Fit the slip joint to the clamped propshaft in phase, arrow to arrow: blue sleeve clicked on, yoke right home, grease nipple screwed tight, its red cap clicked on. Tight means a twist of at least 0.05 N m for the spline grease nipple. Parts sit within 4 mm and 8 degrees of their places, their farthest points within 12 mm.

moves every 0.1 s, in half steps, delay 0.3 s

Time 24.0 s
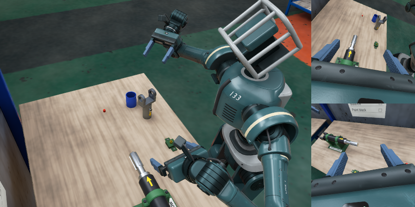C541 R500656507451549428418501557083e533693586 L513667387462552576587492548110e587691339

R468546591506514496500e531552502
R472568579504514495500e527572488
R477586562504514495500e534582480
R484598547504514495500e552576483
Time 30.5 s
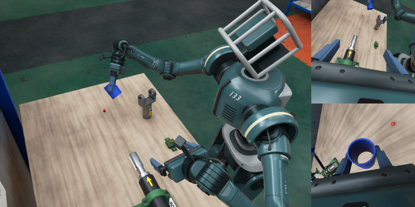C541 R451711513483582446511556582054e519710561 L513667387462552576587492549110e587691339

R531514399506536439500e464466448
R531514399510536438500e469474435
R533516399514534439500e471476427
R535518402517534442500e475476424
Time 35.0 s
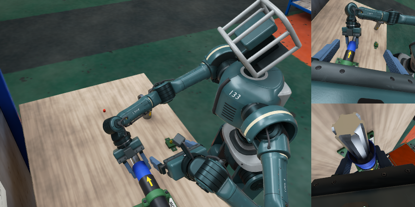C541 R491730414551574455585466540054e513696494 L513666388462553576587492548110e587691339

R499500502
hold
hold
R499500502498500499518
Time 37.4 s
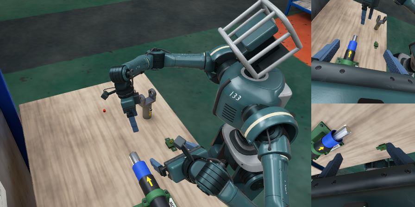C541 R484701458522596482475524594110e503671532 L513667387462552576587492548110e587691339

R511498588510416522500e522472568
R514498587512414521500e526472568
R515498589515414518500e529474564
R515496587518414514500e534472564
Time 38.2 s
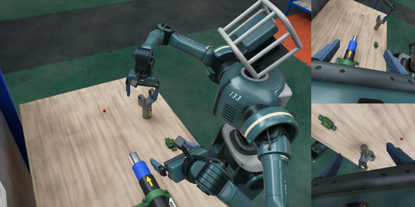C541 R490700497494599508400494498110e514658563 L513667387462552576587492548110e587691339

R525530551525432500500
R513542532522452499500
R501540515511476499500
R498528506504492499500
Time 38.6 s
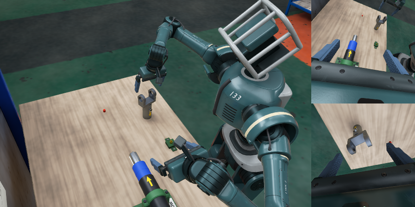C541 R497703512481596520420496441110e521657574 L513667387462552576587492548110e587691339

hold
hold
hold
R497512503
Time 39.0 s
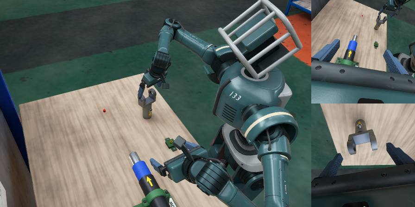C541 R497709515479595523427500432110e521660575 L513667387462552576587492548110e587691339

R494528506498500499500
R492548510
R491562514498500499500
R491568514
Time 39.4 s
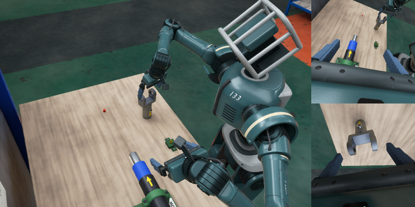C541 R496712515479595523427500432110e522661576 L513667387462552576587492548110e587691339

R491564514498500499500
R492552512
R493536508498500499460
R497518503498500499460
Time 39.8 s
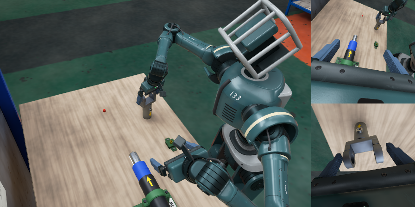C541 R494726518480596522426500432110e523668578 L513667387462552576587492549110e587691339

R499506502500500500460
R500500500500500500460
R500500500500500500460
R500500500500500500490e500494500
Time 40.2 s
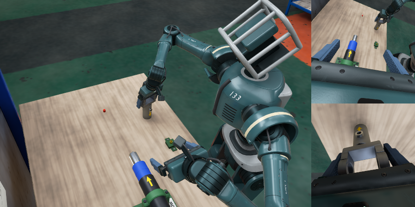C541 R494731519480596521426499432088e523670579 L513667387462552576587492549110e587691339

R500500500500500500490e500494500
R500500500500500500490e501496503
hold
hold
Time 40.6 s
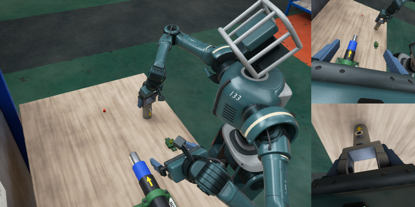C541 R494731519480596521426500432083e523670579 L513667387462552576587492548110e587691339

hold
R500486500
R499470497498500499500
R490452491489502496500
R487440481481504494500
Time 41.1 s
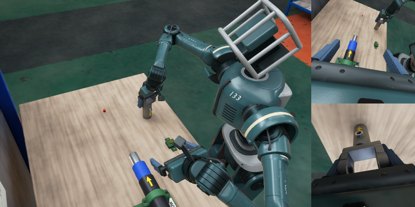C541 R494731519481596521426500432083e523669579 L513667387462553576587492549110e587691339

R480454472474504489500
R475474467469504486500
R473488466469506486500
R474492464469506486500
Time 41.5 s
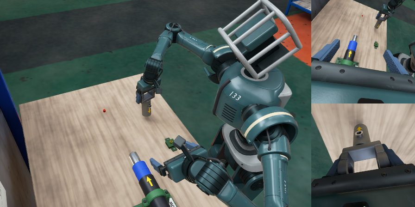C541 R491722516487599508425495434083e525667580 L513667387462552576587492548110e587691339

R475494460469506486500
R475496460469506486500
R475500460468506483500
R475504460468506483500
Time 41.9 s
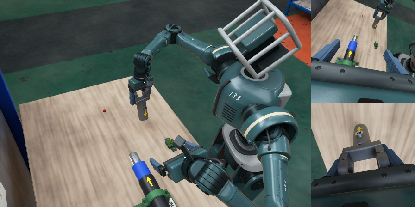C541 R485721508499599484421489440083e524670580 L513667387462553576587492549110e587691339

R476504458470506482500e486516485
R478504457470504482500e482516479
R479506455468504481500e484524480
R479508455469504479500e481530475
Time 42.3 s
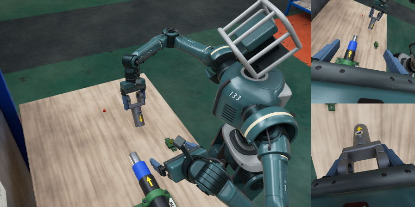C541 R479723499510592461417487446083e521674577 L513667387462553576587492549110e587691339

R479508455471504480500e478530470
R480508453469504479500e481536468
R480508451469504479500e480538464
R480508451470504477500e478536457
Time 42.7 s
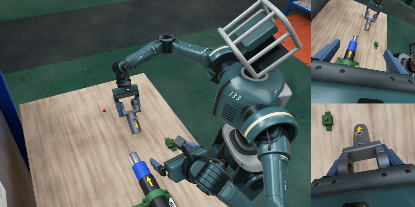C541 R473726489522578441413488452083e516680571 L513667387462553576587492549110e587691339

R483508448470502477500
R486510447471502478500
R487510445470502477500
R487510445470502477500
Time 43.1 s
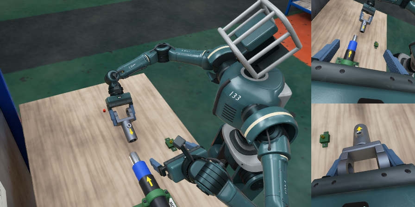C541 R468729478532558425410493456083e512689561 L513667387462553576587492549110e587691339

R489508444475500479500
R493504445478500482500
R501498454485500489500
R506496468
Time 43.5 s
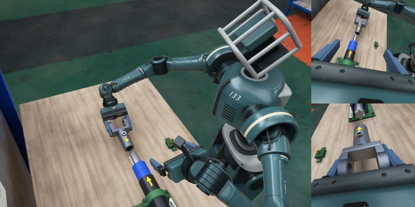C541 R465732466539537415409499458083e509699546 L513667387462553576587492549110e587691339

R507494485
hold
hold
hold
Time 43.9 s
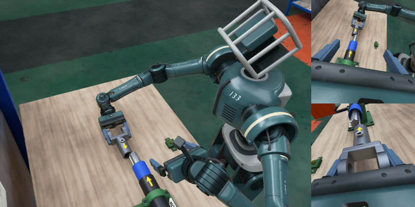C541 R465733458540530414409500458083e508701539 L513667387462552576587492549110e587691339

R508484501496500499500
R514474502
R517470506494502498500
R515472505
R509482503
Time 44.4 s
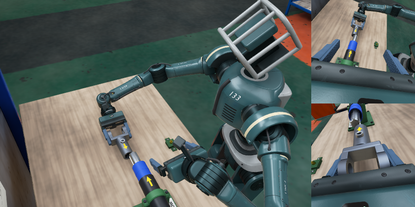C541 R466732458540530413409501458083e508701542 L513667387462552576587492548110e587691339

hold
hold
hold
R502494501496500499500
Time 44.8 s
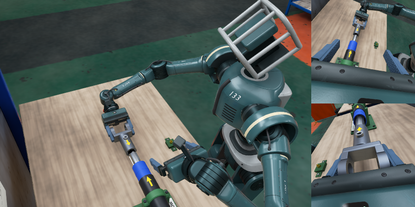C541 R468728459540529413409500459083e509700546 L513667387462552576587492548110e587691339

hold
R503494497
R504492493497500501500
R508492490
R508492490
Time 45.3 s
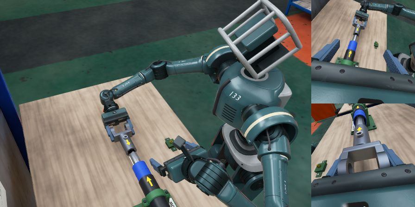C541 R468728459540528413409500459083e509701546 L513667387462552576587492548110e587691339

R506494487
R507494485
R509494486
R508494488
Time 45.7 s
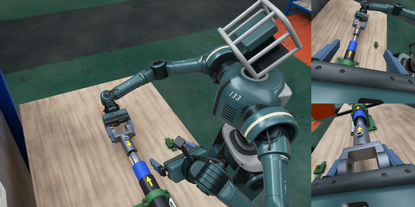C541 R470728457539528413409500459083e509701546 L513667387462552576587492548110e587691339

R508494488
hold
hold
hold
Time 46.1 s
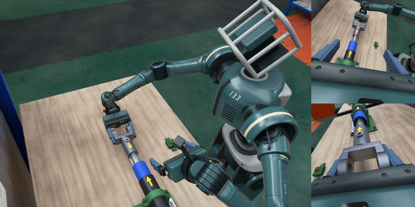C541 R471728455539528413409500459083e509701545 L513667387462553576587492548110e587691339

R508492484
R513492473
R520492460
R525494451
R526494446
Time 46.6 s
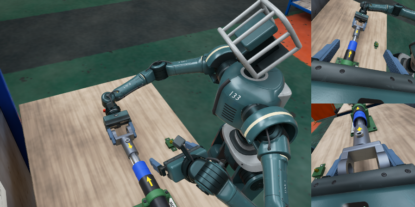C541 R471728454540529413409500459083e509701545 L513667387462553576587492548110e587691339

R526492446e494498479
R525492451
R521492456
R518492464
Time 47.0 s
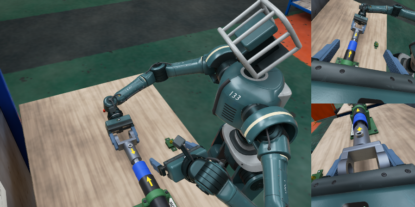C541 R475728445540528413409500459083e508702541 L513667387462553576587492548110e587691339

R514492471
R511492480
hold
hold
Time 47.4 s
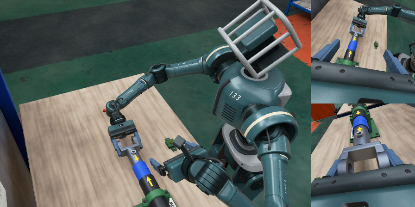C541 R478728439540529413409500458083e508702539 L513667387462553576587492548110e587691339

hold
R510496482497500501516
hold
hold
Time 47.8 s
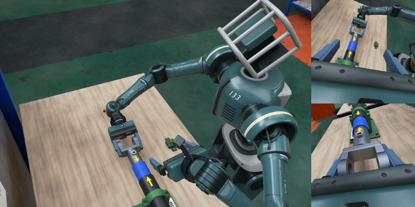C541 R478728439540529413409500458083e508702539 L513667387462553576587492548110e587691339

hold
R496504507
R492492518
R487478532
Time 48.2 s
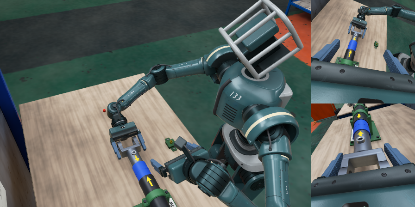C541 R480727436540528413409499458099e508702538 L513667386462552576587492549110e587691339

R487456540501500503500
R492440544504498508460
R510444541508492526460
R530460535513486544460
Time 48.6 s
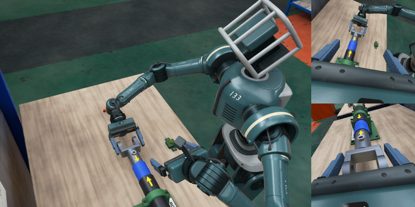C541 R477722442539529413409499458099e508699542 L513667387462552576587492549110e587691339

R543474529515480549460
R547484524517478550460
R549492525518476548460
R551494525518474548464e504446525
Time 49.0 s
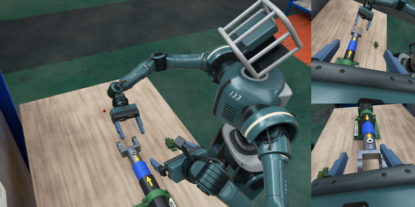C541 R483712450537547420417478449072e508688553 L513667387462552576587492548110e587691339

R551500525519470544500e503448516
R550500527520468542500e503462511
R550502527522466541500e503462505
R550504527523466539500
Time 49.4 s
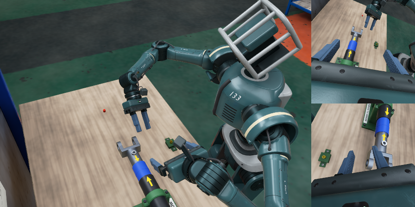C541 R495711455530569434441460430036e509678558 L513667387462552576587492548110e587691339

R551506525522462535500
R551506525523460533500
R550514527525460532500
R546520526526460530500
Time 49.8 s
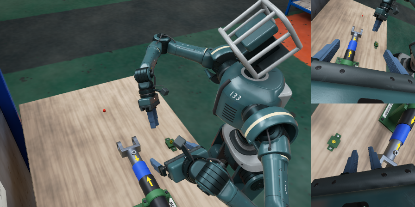C541 R506712461521586454475460412027e510670558 L513667387462552576587492548110e587691339

R541530524527458526500
R533542521530456523500
R522554516531456521500e483488442
R511564512528460518500e485496444
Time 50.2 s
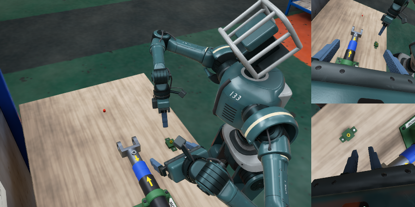C541 R517717467510597478512477404027e508664553 L513667387462552576587492548110e587691339

R504572508520474511500
R501572503509488505500
R500556500
R500536500
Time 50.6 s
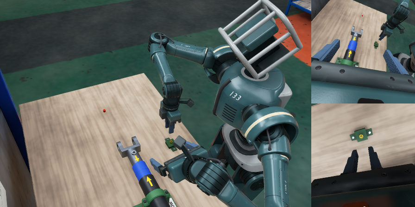C541 R520731470501600499541499409027e505664542 L513667386462552576587492548110e587691339

R500518500
hold
hold
hold
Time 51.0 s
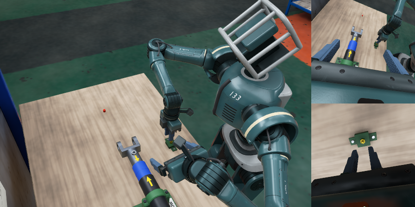C541 R520740470500600500543500409027e504669540 L513667387462552576587492549110e587691339

R504508501
R508518503
R511526504499500497500
R511530506
R511528506
R509522503500502500500
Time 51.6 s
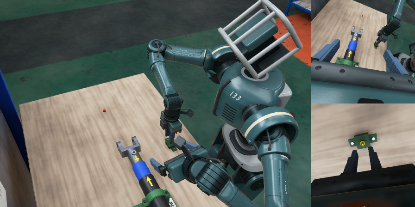C541 R521743470500600500543500409027e504671540 L513667387462552576587492548110e587691339

R506514502
R502508501500500500493
R500504500
R498504499500500500493
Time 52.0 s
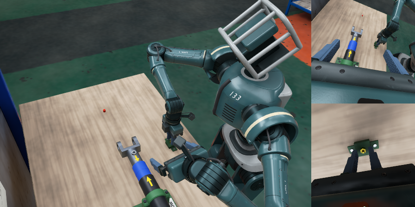C541 R523749471501600500542500409027e504674540 L513667387462552576587492548110e587691339

R500502500500500500493
R500500500500500500494
R500500500500500500495
hold
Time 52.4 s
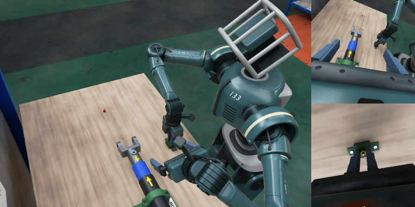C541 R523750471501600500542500409013e504675540 L513667387462552576587492548110e587691339

R500498500500500500496
R500486500
R500468500
R500444500
